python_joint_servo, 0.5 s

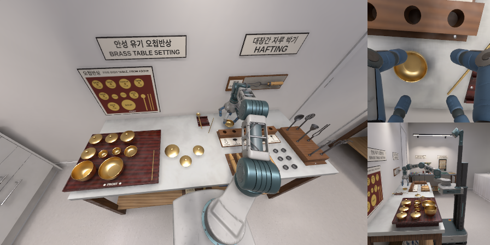R joints 50 -35 59 49 -1 71 -62, 679 -255 107, 1 1 -100, 66 75 1, 95, tips 0 -57 158, 57 0 157, 0 57 157, -57 0 157. Torso joints 589. Base. Camera 20 155 781, 69 -6 -72, -9 -100 0
arm.servo_j([0.870, -0.617, 1.031, 0.860, -0.025, 1.244, -1.078])
arm.gripper.move(0.095)
arm.move_thumb(0.000, -0.057, 0.158)
arm.move_index(0.057, 0.000, 0.157)
arm.move_middle(0.000, 0.057, 0.157)
arm.move_ring(-0.057, 0.000, 0.157)
torso.move(0.589)
base.move(0.000, 0.000, 0.000)

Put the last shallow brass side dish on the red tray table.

arm.servo_j([0.720, -0.370, 1.232, 0.621, 0.009, 1.291, -1.143])
arm.move_index(0.058, 0.000, 0.157)
arm.move_middle(0.000, 0.057, 0.158)
arm.move_ring(-0.058, 0.000, 0.157)
